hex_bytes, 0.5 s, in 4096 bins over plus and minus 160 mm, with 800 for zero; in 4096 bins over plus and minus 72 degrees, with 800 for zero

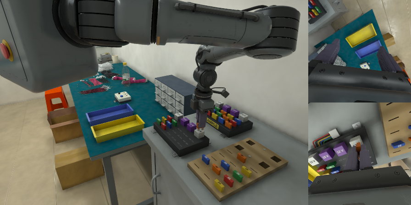R 182 442 695, 0 100 0, 26 0 -97, 9. L -253 135 902, 0 100 0, -97 0 24, 94. Base. Camera 550, -1 44 90, 100 3 0

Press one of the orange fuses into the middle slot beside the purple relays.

5E05977DF802800DE2FFB800800800800800800000800800800
